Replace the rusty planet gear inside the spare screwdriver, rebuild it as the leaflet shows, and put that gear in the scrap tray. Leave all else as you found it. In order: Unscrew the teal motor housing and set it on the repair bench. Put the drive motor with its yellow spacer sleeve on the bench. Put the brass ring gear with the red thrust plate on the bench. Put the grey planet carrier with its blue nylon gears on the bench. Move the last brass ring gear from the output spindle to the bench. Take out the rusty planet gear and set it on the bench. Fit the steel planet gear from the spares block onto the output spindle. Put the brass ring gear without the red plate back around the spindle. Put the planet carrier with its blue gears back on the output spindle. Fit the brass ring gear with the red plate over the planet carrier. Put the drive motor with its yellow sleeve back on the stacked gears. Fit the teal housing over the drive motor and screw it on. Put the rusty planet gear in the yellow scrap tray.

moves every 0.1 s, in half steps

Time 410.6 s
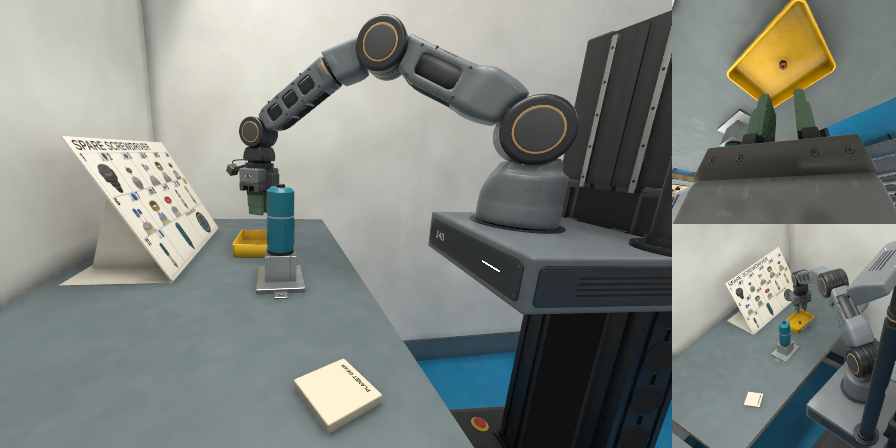C513 R455538442500600500537500593026e524448416

R514472493
R507486498
R503494500
hold
R500500500
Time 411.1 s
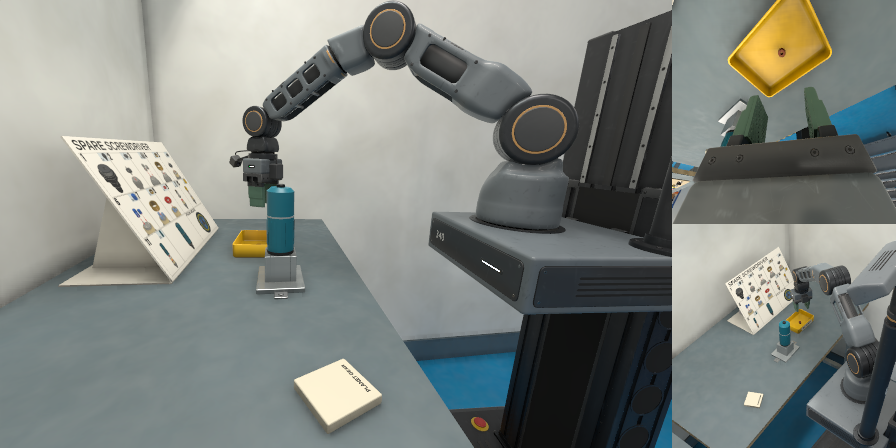C513 R457534441500600500537500593052e526444415

hold
hold
hold
hold
hold
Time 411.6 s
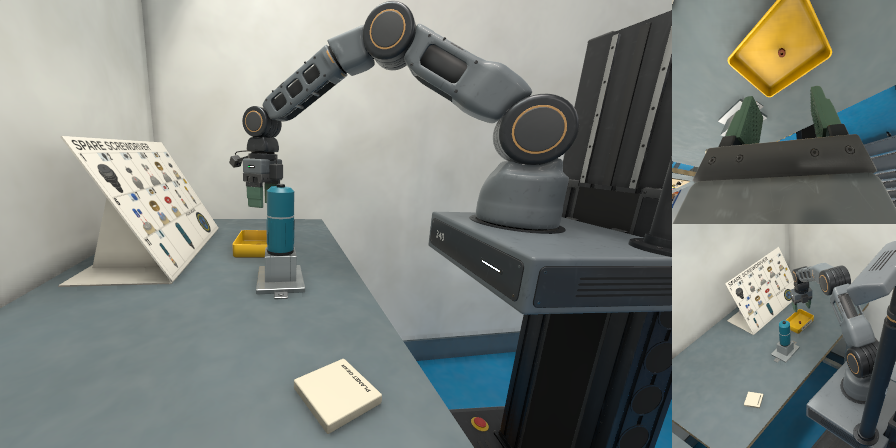C513 R457534441500600500537500593061e526444415

hold
hold
hold
hold
hold
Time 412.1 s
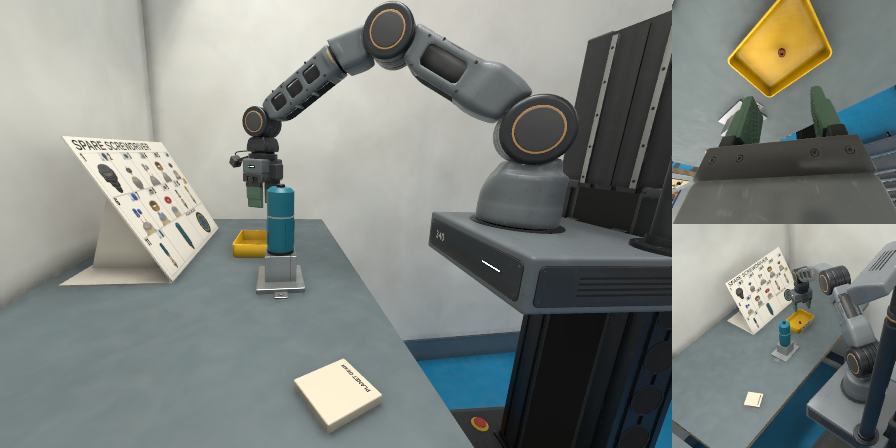C513 R457534441500600500537500593061e526444415

done
